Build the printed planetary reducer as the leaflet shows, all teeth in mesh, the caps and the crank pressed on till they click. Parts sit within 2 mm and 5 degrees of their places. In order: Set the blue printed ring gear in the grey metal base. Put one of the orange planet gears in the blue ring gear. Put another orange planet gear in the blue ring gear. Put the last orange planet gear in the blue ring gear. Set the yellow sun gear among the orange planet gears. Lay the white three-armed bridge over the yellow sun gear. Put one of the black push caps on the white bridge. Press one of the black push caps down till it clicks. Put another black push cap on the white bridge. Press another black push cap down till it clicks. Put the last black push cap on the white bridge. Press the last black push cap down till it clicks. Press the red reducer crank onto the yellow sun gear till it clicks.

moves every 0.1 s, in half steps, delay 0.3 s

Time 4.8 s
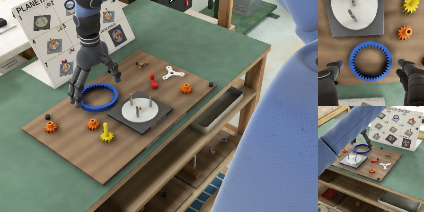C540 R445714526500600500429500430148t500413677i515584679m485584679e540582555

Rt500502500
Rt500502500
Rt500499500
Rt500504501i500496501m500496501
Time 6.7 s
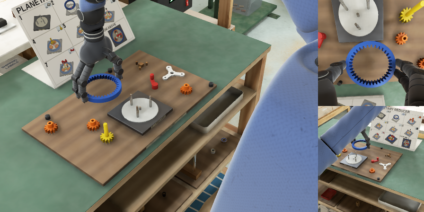C540 R450705523499600500429500430128t500422677i515573678m485574678e545578555

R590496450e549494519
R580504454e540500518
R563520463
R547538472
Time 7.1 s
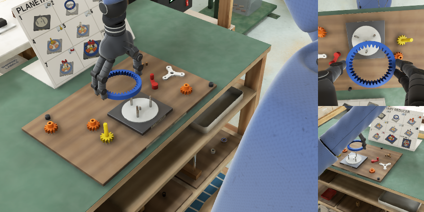C540 R468697514499600501429500430128t500422677i515573678m485574678e558570558

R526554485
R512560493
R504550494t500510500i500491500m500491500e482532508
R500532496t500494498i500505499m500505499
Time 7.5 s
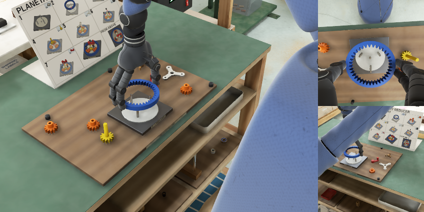C540 R480703507500600500429500430127t500423677i515573678m485573678e563571561

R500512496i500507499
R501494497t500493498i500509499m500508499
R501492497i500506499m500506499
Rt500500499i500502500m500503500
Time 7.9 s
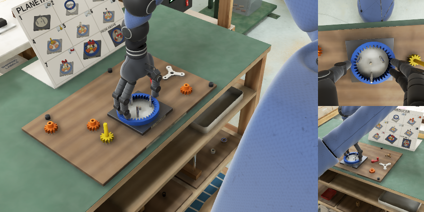C540 R481711507500600500429500430111t500431678i515565678m485565679e560577563

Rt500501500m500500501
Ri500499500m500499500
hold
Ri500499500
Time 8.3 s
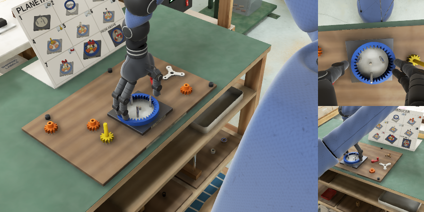C540 R481711507500600500429500430122t500428676i515572678m485572678e561577563

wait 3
R498498496502500499500t500493500i500507500m500507500
R496498495t500488501i500514500m500514500
R494496496503500497500t500489501
R493496494t500492500
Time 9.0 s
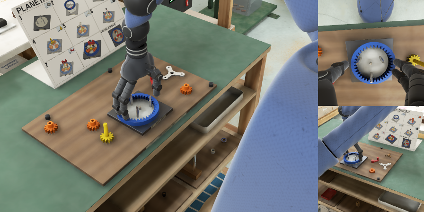C540 R481711507500600500429500430121t500428676i515571678m485571678e561577563

R493496494503500497500
R495498493503500497500
R496498495503500497500
R496498495
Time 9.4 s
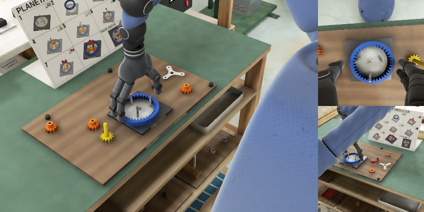C540 R480711506502600501429502430148t500414677i515585678m485585678e558576562

hold
R498498496
hold
hold
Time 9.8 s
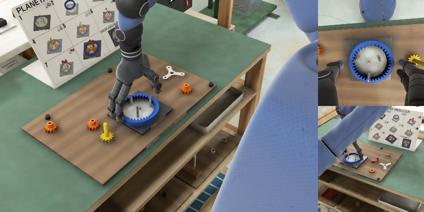C540 R479711506504600503429505430149t500413677i515585678m485585678e555576560

hold
R498506496
R500516496t500506500i500495500m500495500
R500520496t500507500i500494500m500494500
R499516498i500495500m500495500
R499508498t500503500i500496500m500496500
Ri500497500m500497500
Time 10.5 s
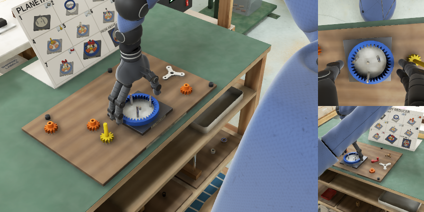C540 R479712506504600503429505430146t500415677i515584678m485584678e554577560

Rt500502500
Rt500503500i500495500m500495500
Rt500504500i500495500m500495500
Rt500500501i500499500m500499500
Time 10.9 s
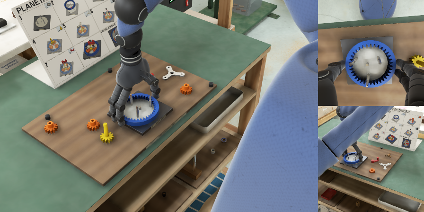C540 R479715506504600503429505430134t500421677i515577678m485577678e553579560

Rt500505502i500497501m500498501
Rt500511503i500493502m500494502
Rt500514502i500490502m500491502
hold
Rt500513501i500489501m500490501
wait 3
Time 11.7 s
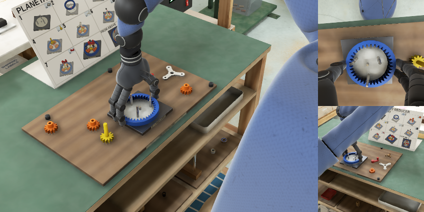C540 R479715506504600503429505430128t500423677i515574678m485574678e553579560

R501492497
R502486499
R504482500499502503500
R507482501497504503500
R509488505497504503500e526498511
R507498506
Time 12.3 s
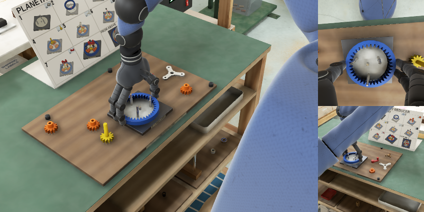C540 R479714506504600503429505430128t500423677i515574678m485573678e554578560

R505502502498502501500
R502502499498502501500
hold
R501498497
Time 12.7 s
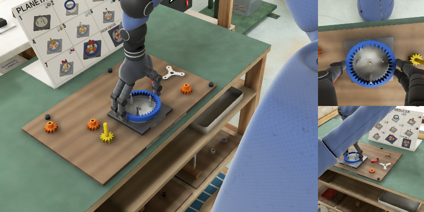C540 R481712507501600501427502431128t500423677i515574678m485573678e558577562

hold
hold
hold
hold
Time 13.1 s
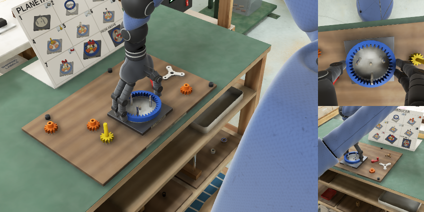C540 R481713507501600500427501432128t500423677i515574678m485573678e559578563

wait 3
R499502498
R497508499
R497508499
R499506498
R500504496
R500504496
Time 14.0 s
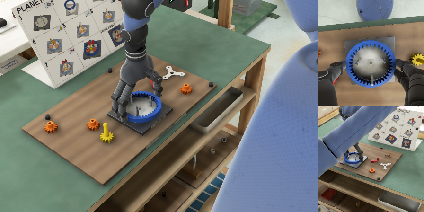C540 R481714507501600500427501432128t500423677i515574678m485573678e559579563

hold
R499500498
hold
hold
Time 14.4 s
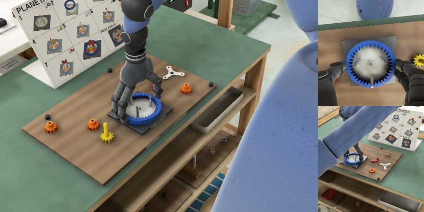C540 R481715507501600500427501432128t500423677i515574678m485573678e558580564

Rt500512502i500490502
Rt500508503i500493503m500494502
Rt500499503i500502503m500503502
Rt500490501i500506502m500507502
Rt500487499i500510500m500511500
Ri500509499
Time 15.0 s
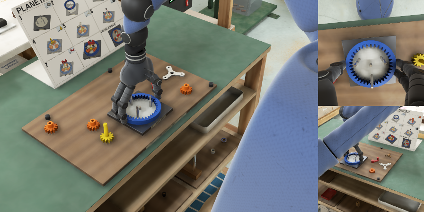C540 R481716507501600500427501432129t500422677i515575679m485574678e558580564

Rt500495499i500509498
Rt500497500m500506499
Rt500499500i500504499
hold
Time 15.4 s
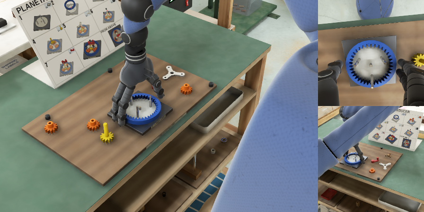C540 R481716507501600500427501432152t500410677i515586679m485585679e558580564

R498492496
R498484496t500504499i500496500m500496500
R494472496t500512500i500488500m500488500
R487464495i500488500m500489500
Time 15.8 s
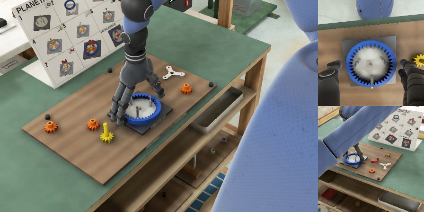C540 R481716507501600500427501432152t500408677i515591678m485590678e558580564

R479458491t500510499i500489499m500490499e496476486
R474456489t500507499i500489499m500490499e493474483
R469454487t500506500i500489500m500489500e489476483
R465456489t500506500i500488500m500488500e487480484
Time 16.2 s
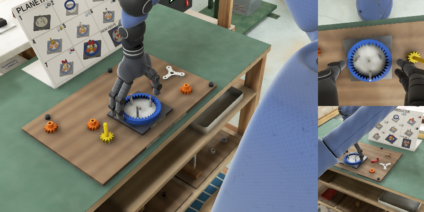C540 R479710507501600500427501432136t500420677i515578678m485578679e559578563

R463460489t500507500i500487500m500488500
R462468487t500508500i500488500m500488500
R462480487t500508500i500488500m500488500
R462490487t500508500i500487499m500488500
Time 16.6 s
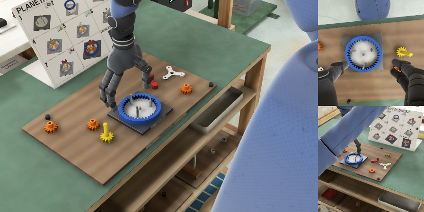C540 R472701505501600500427501432114t500428677i515564678m485565678e556572558

R464496487t500509500i500488494m500488496
R465498489t500509500i500488489m500488490
R465498489501500502500t500510500i500487484m500487483e475502487
R464498487t500509500i500489488m500489486
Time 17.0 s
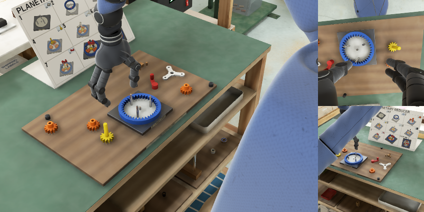C540 R464698503501600500427501432089t500438677i515548677m485550678e551570555

R464496487t500511493i500490493m500489492
R464498487t500512488i500491498m500490498
R463498489t500512484i500495500m500495500
R463498489t500512488i500495500m500495500
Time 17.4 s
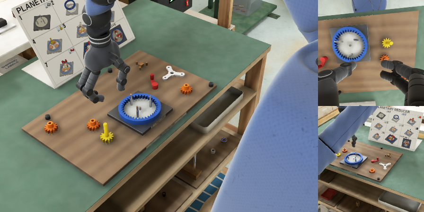C540 R456698501501600500427501432060t500450677i515532661m485533661e545570551

R464498487t500509493i500496500m500496500
R464498487t500507498m500496500
R464498487t500505500e473502481
R465498489t500505500
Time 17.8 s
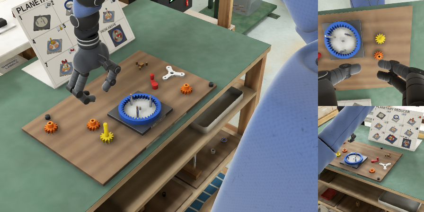C540 R449698499501600500427501432036t500466660i515525660m485525660e538571548

R465498489t500503500
R462502487t500504499i500498499m500498499
R462508487t500501500i500499500m500499500
R464512487t500503499i500497499m500497499
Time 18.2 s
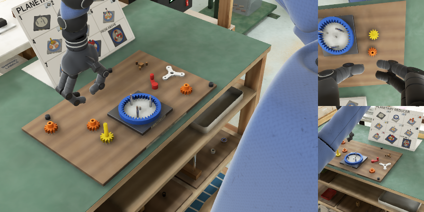C540 R441698497501600500427501432026t500473659i515522660m485522660e533572543

R465516489t500501500i500501500m500501500
R465520489
R464522487t500500501i500502501
R464522487e468520481
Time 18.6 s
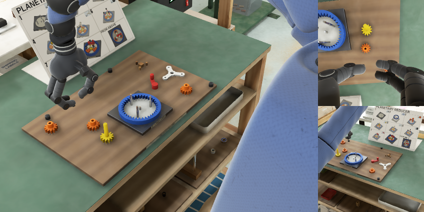C540 R433700495501600500427501432022t500476658i515520659m485520660e526574539

R464520487e468518481
R462520487e469522483
R462522487e468524481
R465524489
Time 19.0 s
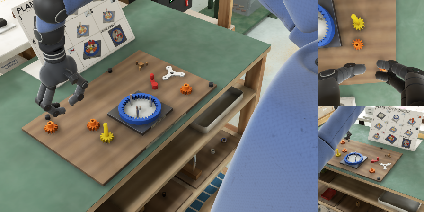C540 R426705493501600500427501432023t500476659i515522660m485522660e519578535

R468522490
R472520490
R476518490
R484516492
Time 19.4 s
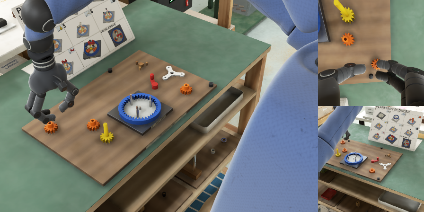C540 R418710491501600500427501432023t500476659i515522660m485522660e512582531

R491510495
R497506497
hold
hold
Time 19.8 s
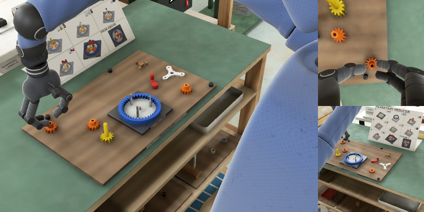C540 R414714490501600500427501432023t500476659i515522660m485522660e508586528

hold
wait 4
R500508500
R501520502t500505500i500496500m500496500
R500526500t500506500i500495500m500495500
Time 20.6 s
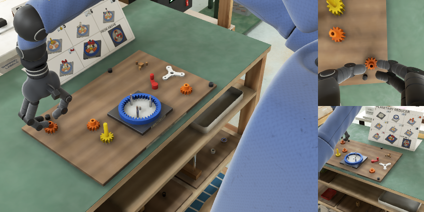C540 R413715490501600500427501432023t500476659i515522660m485522660e507587528

R499522498i500495500
Rt500499500i500499500m500500501
R501502497t500501499i500498499m500499500
Rt500502500i500498500m500498500
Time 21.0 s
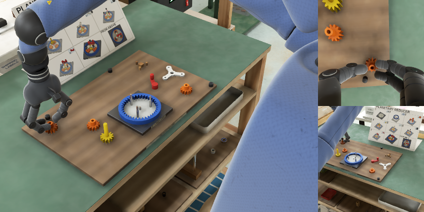C540 R413719490501600500427501432015t500481659i515519660m485519660e507589528

Rt500504500i500495500m500495500
R499498498t500504500m500495500
Rt500504500i500495500m500495500
Rt500499500i500499500m500500499
